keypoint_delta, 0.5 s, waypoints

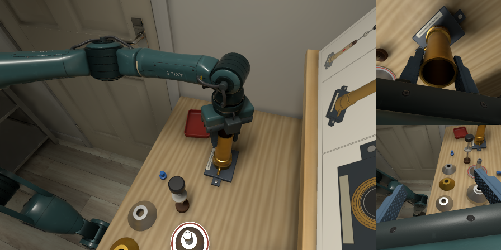R -235 310 -111, 10 41 91, 99 -4 -9, 110. L 62 459 330, 0 100 0, 97 0 26, 46. Base. Camera 591, -6 77 64, 100 7 0

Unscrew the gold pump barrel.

R500500500 L500502501514499504485499497 B500500500
